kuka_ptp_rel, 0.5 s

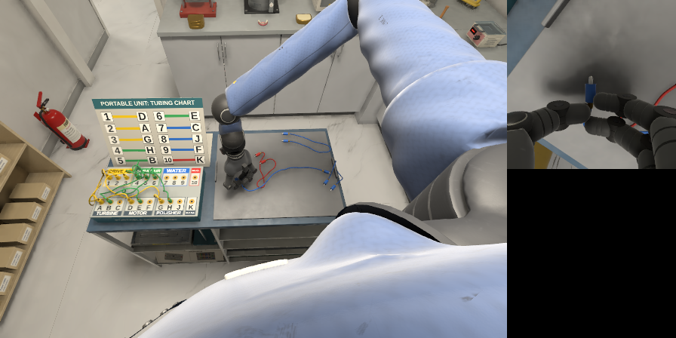R joints 85 34 -125 113 -59 -12 -123, 555 -187 53, -11 -3 -99, 31 -95 -1, 0, tips 0 -13 159, 15 11 161, -15 3 158. Torso joints 926. Base. Head -25 58. Camera 120 -36 906, 47 -22 -85, -43 -90 0

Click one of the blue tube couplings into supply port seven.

PTP_REL {A1 0.95, A2 0.39, A3 0.03, A4 1.48, A5 -0.57, A6 0.18, A7 0.94}
SET_torso({t1 -3.6})
